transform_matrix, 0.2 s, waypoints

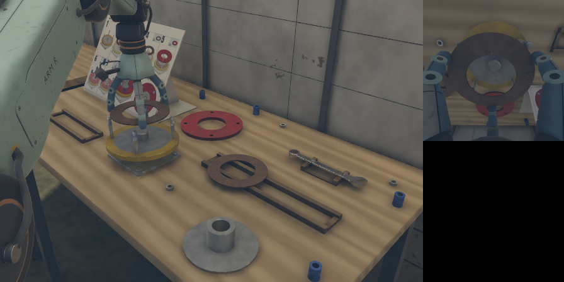R 616 242 138, 0 0 -100, 79 61 0, 142, tips 0 -83 146, 68 36 147, -69 37 147. Base. Camera -141 -288 544, 80 35 -48, 40 -92 0
matrix: -0.610 0.792 0.001 0.616 0.792 0.610 -0.004 0.242 -0.004 -0.002 -1.000 0.138; gripper: 0.142; thumb: 0.000 -0.083 0.146; index: 0.068 0.036 0.147; middle: -0.069 0.037 0.147
base: 0.000 0.000 0.000

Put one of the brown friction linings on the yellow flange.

matrix: -0.610 0.793 -0.001 0.621 0.793 0.610 0.004 0.247 0.004 0.001 -1.000 0.121; gripper: 0.127; thumb: -0.001 -0.070 0.149; index: 0.053 0.027 0.151; middle: -0.052 0.025 0.151
